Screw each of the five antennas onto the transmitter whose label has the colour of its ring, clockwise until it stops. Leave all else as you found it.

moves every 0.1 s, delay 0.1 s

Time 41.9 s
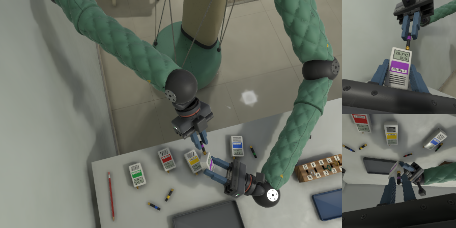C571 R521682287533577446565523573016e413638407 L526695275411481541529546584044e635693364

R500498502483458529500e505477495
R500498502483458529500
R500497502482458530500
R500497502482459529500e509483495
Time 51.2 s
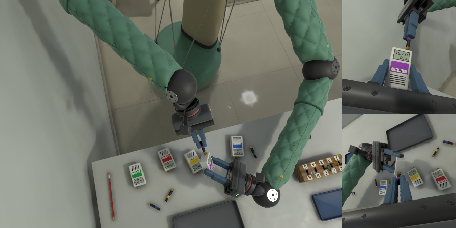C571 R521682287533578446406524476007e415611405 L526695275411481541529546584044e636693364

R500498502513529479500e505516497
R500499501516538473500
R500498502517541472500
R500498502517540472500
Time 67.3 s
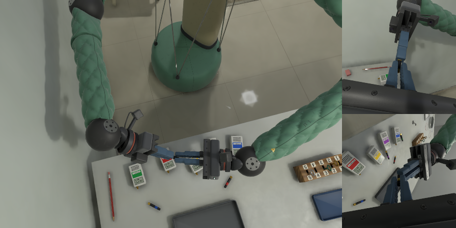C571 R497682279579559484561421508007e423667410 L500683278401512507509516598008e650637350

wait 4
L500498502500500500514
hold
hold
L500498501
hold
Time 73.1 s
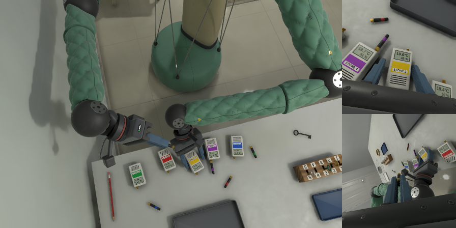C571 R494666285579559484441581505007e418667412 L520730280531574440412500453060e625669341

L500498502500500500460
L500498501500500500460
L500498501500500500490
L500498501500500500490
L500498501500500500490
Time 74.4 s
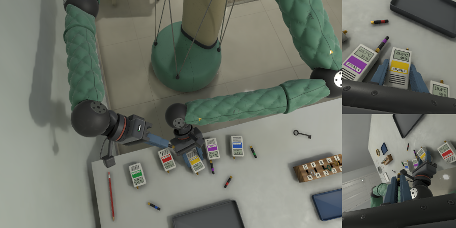C571 R494666284579559484441581505007e418667412 L520727280531574440412500453044e625668341

L495471493497512503500
L493475489496518505500
L492481486495522506500
L490486485494525506500
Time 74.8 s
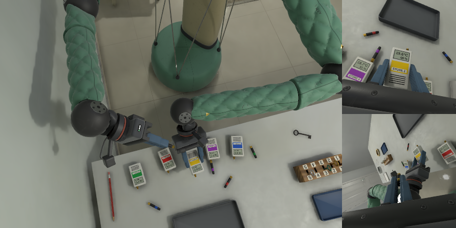C571 R494666285579559484441581505007e418667412 L518716276517572433405494469044e631660341

L490488486493526505500
L490488488492526505500
L490487490491527504500
L491487491491527503500
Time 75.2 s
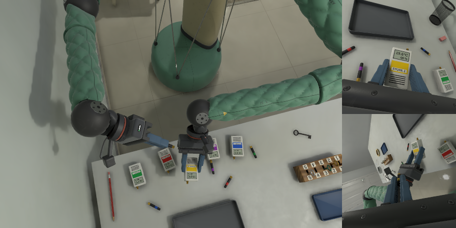C571 R494666284579559484441581505007e418667412 L514711270486566426401486506044e641650345

L493488493491526503500
L493488495491526503500
L494488497490525503500
L495487498489525502500
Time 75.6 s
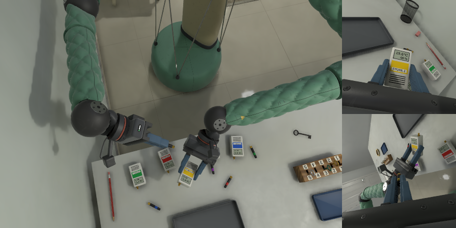C571 R494666285579559484441581505007e418667412 L510706266455555430412485545044e649641349

L496487500489526502500
L497487502489525503500
R499500501 L499488504489525503500
R498504499 L501489507488525503500
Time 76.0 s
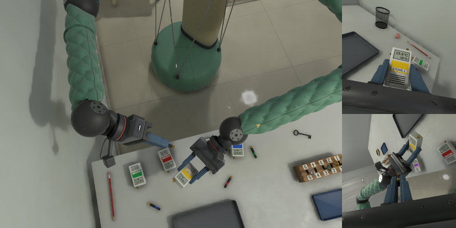C571 R494666285579559484441581505007e418667412 L508701266429543444435493576044e653635352

R496508497 L502488507488524504500
R494512496 L503489508488523505500
R494514495e510496494 L504488509487523505500
R496515495e511496494 L506488511487523506500
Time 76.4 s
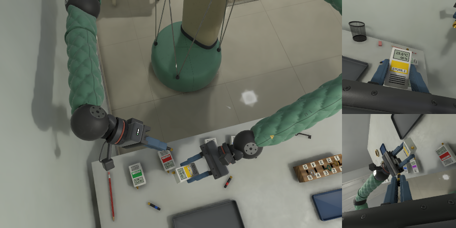C571 R492670283579559484441581505007e419668412 L508697268411530466466505594044e655632353

R499513496 L507488511489521506500
R503511498 L506490510491518505500
R504506499 L504493507493513503500
R505503500 L503495505495508502500
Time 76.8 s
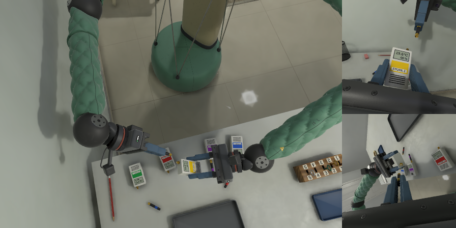C571 R492677280579559484441581505007e421668411 L511693272402519491495520598044e654633353

R504501501 L501496504498504502500
R503500501 L501497502
hold
hold
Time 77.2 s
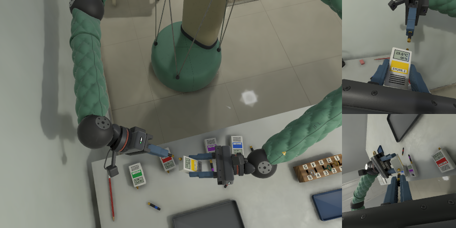C571 R493678280579559484441581505007e422669411 L512692272401517498502524597044e654634352

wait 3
R500497502
hold
hold
R500498502
hold
hold
R501499502
R502500501
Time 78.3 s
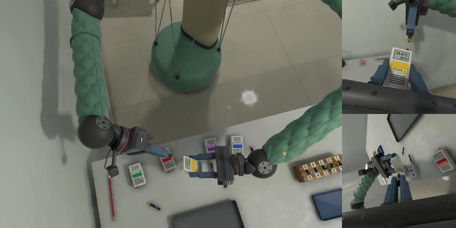C571 R494678280579559484441581505007e423669411 L512692272401517498502524597044e654634352

R504501501
R505501500
R506502500
R506502500
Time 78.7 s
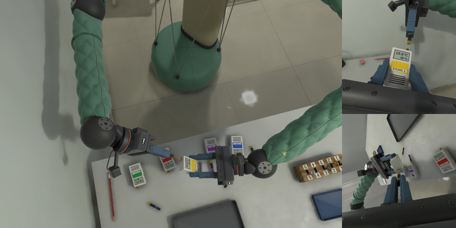C571 R495679279579559484441581505007e424669411 L512692272401517498502524597044e654634352

R505502500
R503501501
R503501501
R503501501
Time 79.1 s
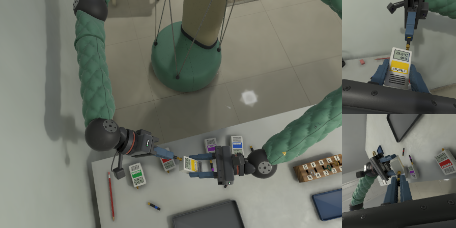C571 R497681279579559484441581505007e426670410 L512692272401517498502524597044e654634352

hold
R501499502
hold
hold
hold
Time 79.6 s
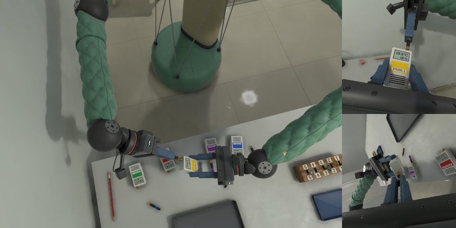C571 R498682278579559484441581505007e426670410 L512692272401517498502524597044e654634352

R500498502518513497500
R501498502535526493500
R501498502541530491500e508492494
R501499502542531491500
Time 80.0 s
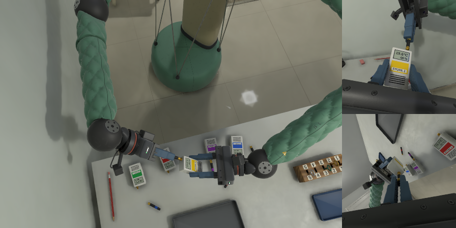C571 R498682278579559483453576545007e426670410 L512692272401517498502524597044e654634352

R500498502542531492500
R501498502542531491500
R501498502541530491500e509492494
R501499502541530491500
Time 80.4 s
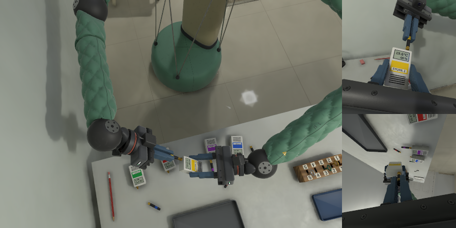C571 R498682278579559484495533594007e426670410 L512692272401517498502524597044e654634352

R500498502541530492500
R500498501542531491500
R501498501542531491500e509492494
R501499502541531491500
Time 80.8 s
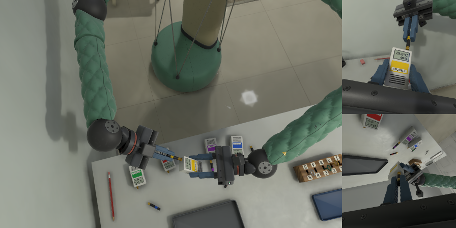C571 R498682278579559484540470587007e425669410 L512692272401517498502524597044e654634353

R500498502541531492500
R500498501542531491500
R501498501542531491500e509491493
R501498501542531491500
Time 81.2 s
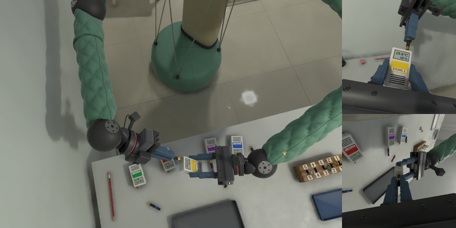C571 R498682278579559484561426528007e424668410 L512692272401517497501524597044e654634353

R500498501542531491500
R500499501541531491500
R501499501542532491500
R500498501542531491500e507491495
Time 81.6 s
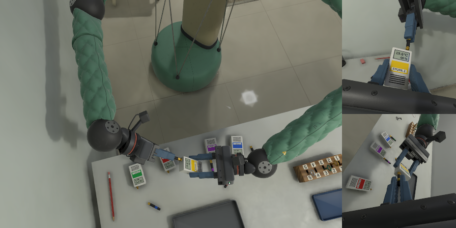C571 R498682278579559484541429443007e424667410 L512692272402517497501524597044e654634353

R500498501541531492500
R500499502541531492500
R501499502542531491500
R500499501542532491500
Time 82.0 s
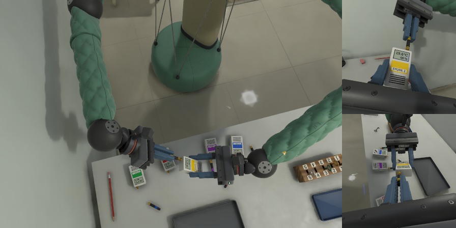C571 R498682279579559484503469405007e422666410 L512692272402517498502524597044e654634353

R501498501542532491500e508492493
R500498502542531491500
R500498502542531492500 L499497502
R500499502538528492500
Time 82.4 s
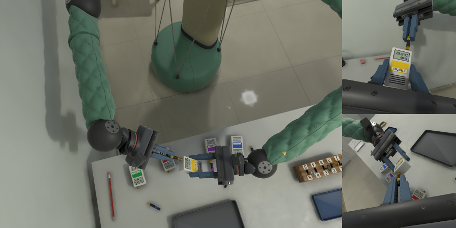C571 R498682278579559484458533416007e421664410 L512692272402517498502524597044e654634353

R501499502523517495500
R501499502508506498500
hold
R500499502500500500500
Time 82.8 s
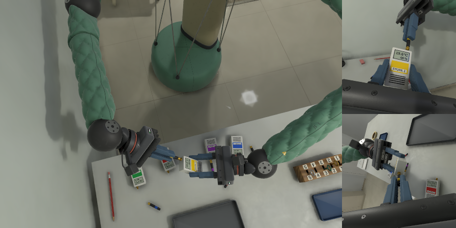C571 R498682278579559483445557439007e421664410 L512692272401517498502524597044e654634352

hold
hold
R501498501500499500510
R501498501500499500509
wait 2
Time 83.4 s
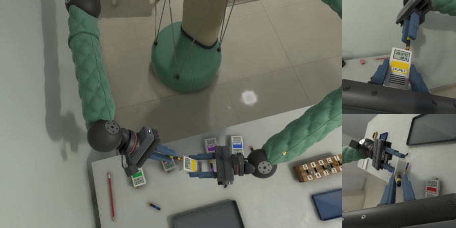C571 R499682278579559484445558439017e421664409 L512692272401517498502524597044e654634352

R499498502496498501500
R499498502482487504500e509495495
R500498502466475507500
R500498502459470509500
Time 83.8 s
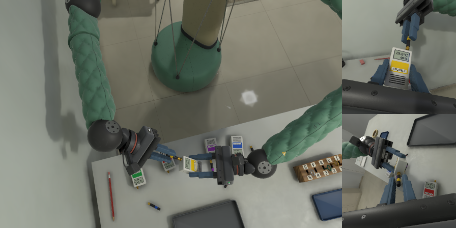C571 R498682278579559484452543423016e421664410 L511692272401517498502524597044e654634352

R500498502458469509500
R500497502457467509500
R500498502456467509500e513498494
R500498502457468509500
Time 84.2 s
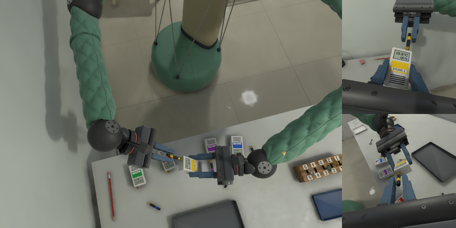C571 R498682278579559484489488401016e422665410 L512692272401517498502524597044e654634352

R500497502457468509500
R501497502458468509500
R500498502457468509500e512497494
R500499501457468509500
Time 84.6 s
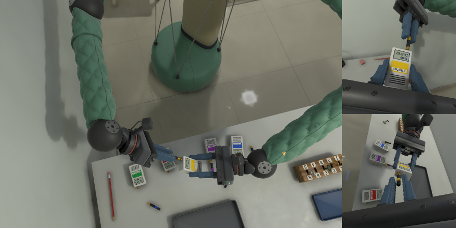C571 R498682278579559484536434434016e423666410 L512692272401517498502524597044e654634352

R499498501457468509500
R500498502458469508500
R500498502458469509500e510497495
R500498502457468509500
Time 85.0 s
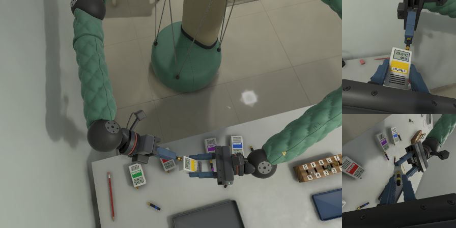C571 R498682278579559484560421508016e424668410 L512692272401517498502524597044e654634352

R499497502457468509500
R500498502458469509500
R500498502457468509500e510495494
R500498502458469509500
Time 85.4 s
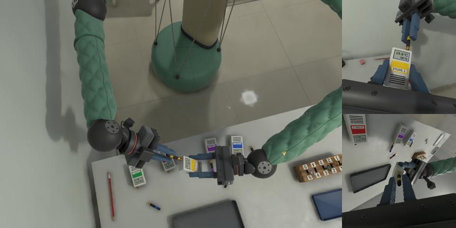C571 R498682278579559484547457577016e425669410 L512692272401517498502524597044e654634352

R499498501458469509500
R500497502457468509500
R500498502456468509500
R500498502457469509500e509496495
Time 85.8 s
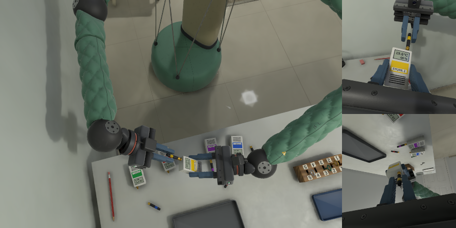C571 R498682278579559484505520598016e426669410 L512692272401517498502524597044e654634352

R500498502457468509500
R499498502457468509500
R500499502458468509500
R500498501458469509500e510494494
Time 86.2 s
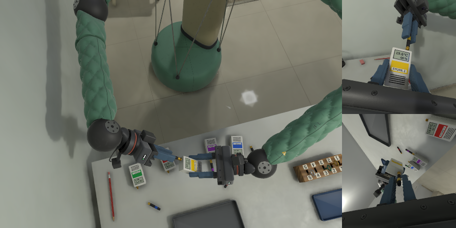C571 R498682279579559484459571558016e426670410 L512692272401517498502524597044e654634352

R500497501460471508500
R500497502474481505500
R500498502
hold
